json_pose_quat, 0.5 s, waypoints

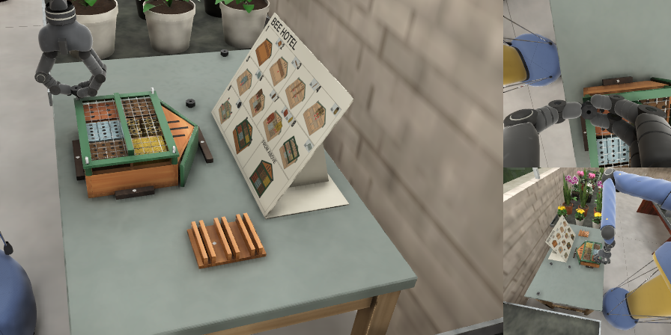R 468 -246 102, 4 -1 -100, 95 -31 4, 11, tips 0 -18 157, 15 15 159, -15 15 160. Base. Camera 281 -1409 754, 40 69 -60, 89 -45 7
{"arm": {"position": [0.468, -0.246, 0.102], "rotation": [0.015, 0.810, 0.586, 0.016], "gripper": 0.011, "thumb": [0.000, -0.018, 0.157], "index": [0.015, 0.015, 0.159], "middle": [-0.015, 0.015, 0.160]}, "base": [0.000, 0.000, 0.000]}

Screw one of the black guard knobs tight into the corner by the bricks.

{"arm": {"position": [0.468, -0.246, 0.092], "gripper": 0.000, "thumb": [0.000, -0.005, 0.151], "index": [0.015, 0.003, 0.153], "middle": [-0.015, 0.001, 0.153]}, "base": [0.000, 0.001, 0.000]}
